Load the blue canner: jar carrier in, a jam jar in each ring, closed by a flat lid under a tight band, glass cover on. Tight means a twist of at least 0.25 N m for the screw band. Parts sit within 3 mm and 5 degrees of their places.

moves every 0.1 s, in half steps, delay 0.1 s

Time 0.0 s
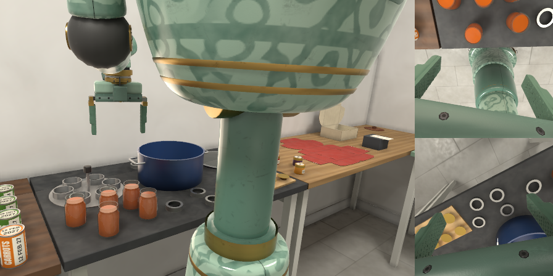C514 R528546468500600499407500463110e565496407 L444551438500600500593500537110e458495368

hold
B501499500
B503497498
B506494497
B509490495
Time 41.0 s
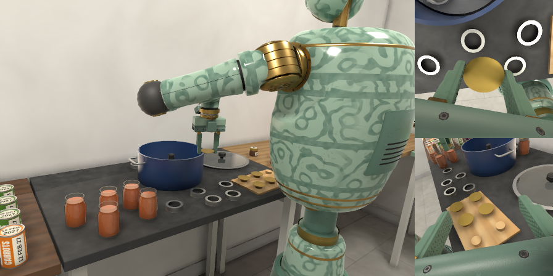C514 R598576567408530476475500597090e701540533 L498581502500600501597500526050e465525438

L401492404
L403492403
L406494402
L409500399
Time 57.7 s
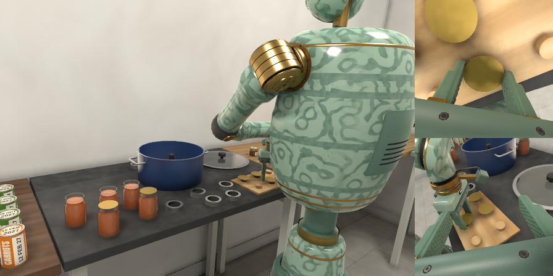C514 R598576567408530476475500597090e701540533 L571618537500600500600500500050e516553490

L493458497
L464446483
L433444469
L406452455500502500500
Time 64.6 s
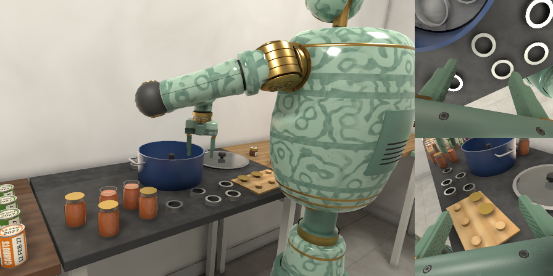C514 R598576567408530476475500597090e701540534 L503585510500600500599500487070e467528448

L609504577
L610510575
L606522573e568528605
L603538572e577538592
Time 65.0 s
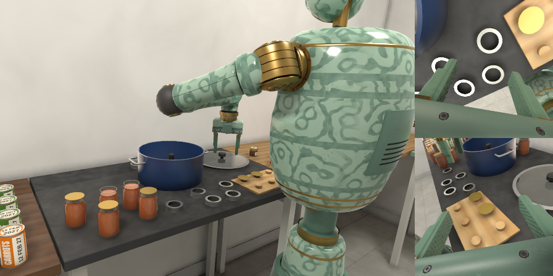C514 R598576567408530476475500597090e701540534 L527588527500600500599500487070e479533474

L589560562e580548569
L569584547
L544588531
L521574513
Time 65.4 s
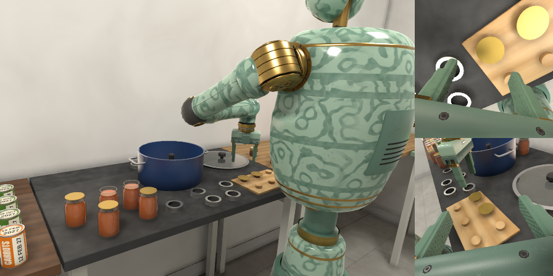C514 R598576567408530476475500597090e701540534 L543604538500600499599500487070e495543485

L506554502
L498534499
L496518500
hold
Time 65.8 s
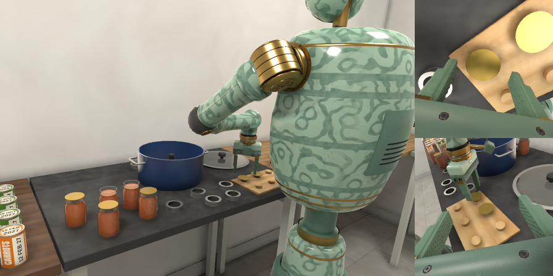C514 R598576567408530476475500597090e701540534 L544612538500600500599500487070e498548483

hold
hold
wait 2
L501516498
L501532498
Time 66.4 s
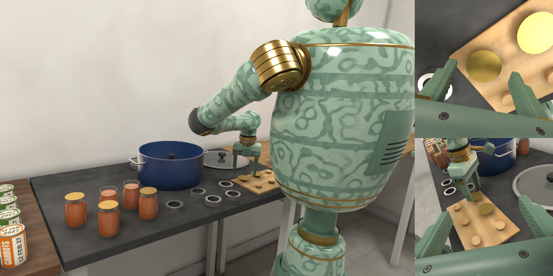C514 R598576567408530476475500597090e701540534 L544612538500600501599500487070e498548483

L500530500
L500518500
hold
L501502498
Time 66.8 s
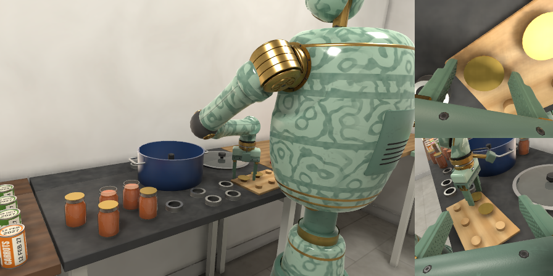C514 R598576567408530476475500597090e701540534 L544618538500600500599500487070e499551482

hold
hold
L500498500500500500460
L500498500500500500460
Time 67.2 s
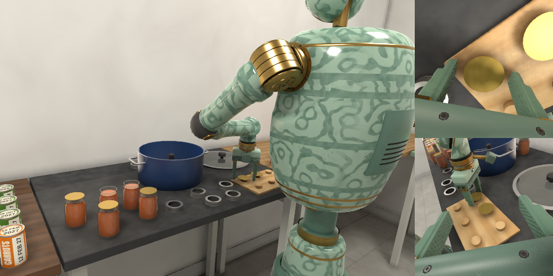C514 R598576567408530476475500597090e701540534 L544618538500600500599500487070e499551482

L500498500500500500460
L500500500500500500490
L500496500500502500490
L501478498500502500490
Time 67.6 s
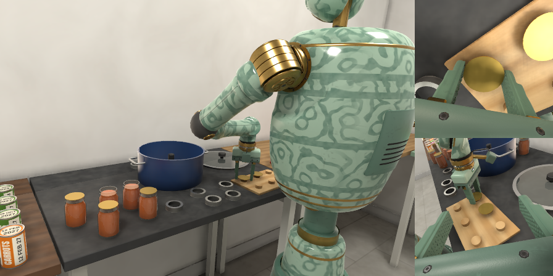C514 R598576567408530476475500597090e701540534 L544618538500600500599500487050e499550482

L497454497500504500500
L483422489500512500500
L466402478498520499500
L442404462497528501500
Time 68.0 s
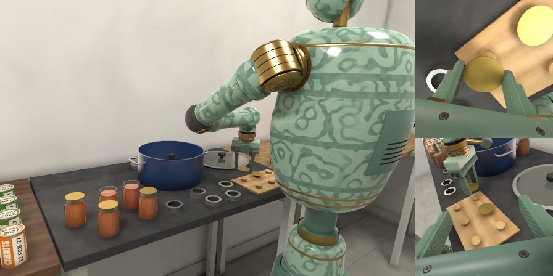C514 R598576567408530476475500597090e701540534 L540602536501600501598500478050e491543482

L418418447497532501500
L403436437498534499500e424462422
L394454431498536499500
L389470427497540501500
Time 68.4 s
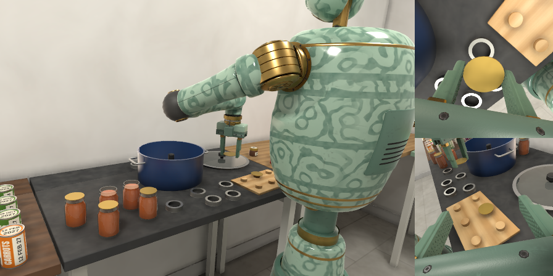C514 R598576567408530476475500597090e701540533 L520588523501600501589500454050e475534466

L387480426497542501500
L387486426499542502500
L386486426499542502500
L387486426497542501500
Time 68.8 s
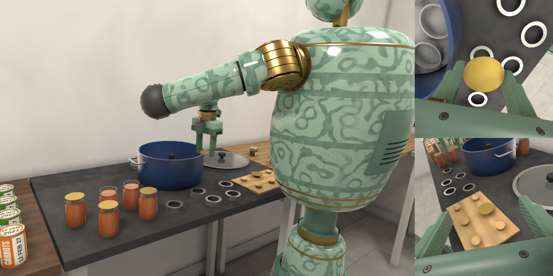C514 R598576567408530476475500597090e701540533 L496584508500600501570500429050e466528441

L387486426497542501500
L387486426500542500500
L387488426500540500500
L387490428499538502500
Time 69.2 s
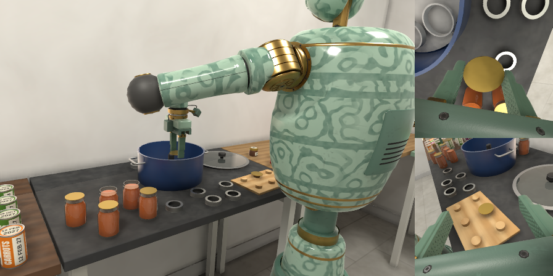C514 R598576567408530476475500597090e701540533 L471581491501600500545500411050e465520420

L389496429499536502500
L396506432500534500500
L404516438499530502500
L434530456499524502500
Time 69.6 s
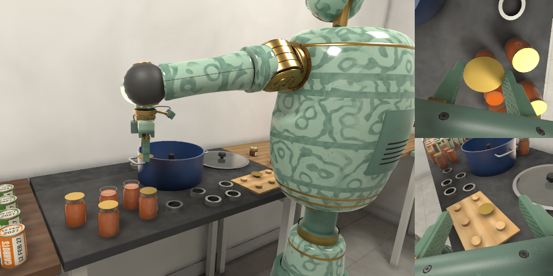C514 R598576567408530476475500597090e701540533 L448582477501600500521500402050e467515408

L466538478501518503500
L488532493
L498520499
L502510501
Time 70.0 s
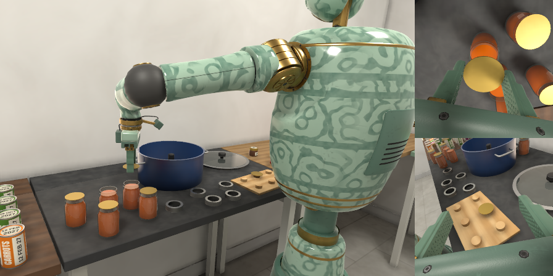C514 R598576567408530476475500597090e701540533 L443589474500600500513500401050e468516408

hold
hold
hold
L500522500
L501544498
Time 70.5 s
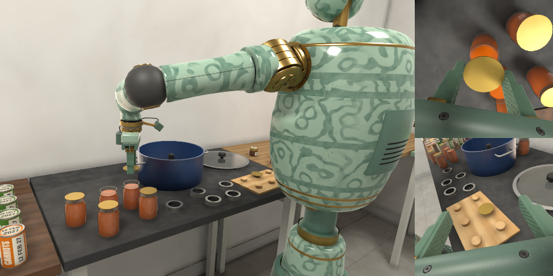C514 R598576567408530476475500597090e701540533 L443590474500600500513500401050e468517408

L501544498
L502534501500502500500
L501522498
L502512501500500500500
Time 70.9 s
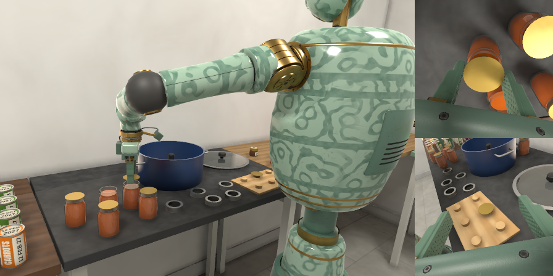C514 R598576567408530476475500597090e701540533 L444599474500600500513500401050e468521410

L500504500
hold
hold
hold
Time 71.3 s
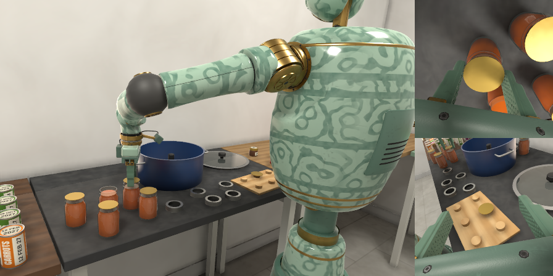C514 R598576567408530476475500597090e701540533 L444600474500600500513500401050e468521410

L500500500500500500520
hold
hold
hold
